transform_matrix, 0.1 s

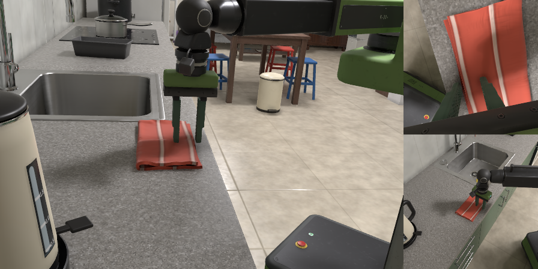R 251 774 932, 0 0 -100, 71 71 0, 37. Camera -272 1434 1261, 55 -75 -36, -79 -61 6
matrix: -0.709 0.706 0.002 0.251 0.706 0.709 0.002 0.774 0.000 0.003 -1.000 0.932; gripper: 0.037

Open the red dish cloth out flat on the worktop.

matrix: -0.709 0.706 0.002 0.253 0.706 0.709 0.002 0.776 0.000 0.003 -1.000 0.931; gripper: 0.029
